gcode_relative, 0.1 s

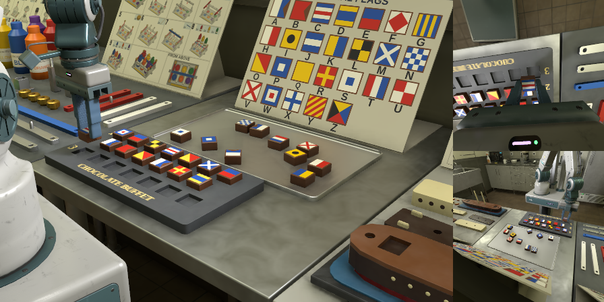R 361 307 68, 1 0 -100, -5 100 0, 29. Camera -62 -542 423, 61 68 -41, 74 -67 -2

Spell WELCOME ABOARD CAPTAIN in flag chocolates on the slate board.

G91 G1 X-1.5 Y2.0 Z-2.9 A-0.1 B-0.1 C0.3 S0.0
